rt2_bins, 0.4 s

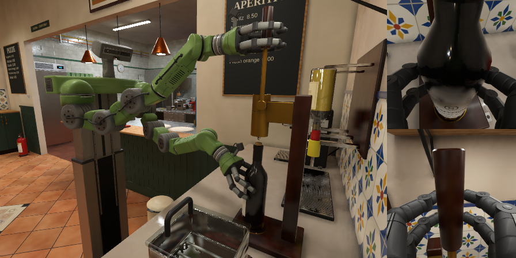R 891 -113 606, 100 -9 0, -9 -100 0, 27, tips 18 -21 147, 18 22 147, -18 22 147, -18 -22 147. L 848 -67 154, 84 -21 -51, -23 -97 2, 59, tips 18 39 146, 18 -36 146, -18 -38 146, -18 41 146. Camera 993 -686 474, -52 83 -20, 85 53 0

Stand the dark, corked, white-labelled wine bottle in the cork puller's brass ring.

0 128 128 128 128 128 128 231 128 133 128 128 123 128 128 123 128 128 133 128 128 128 124 128 127 128 165 128 128 128 128 128 128 128 128 128 128 128 128
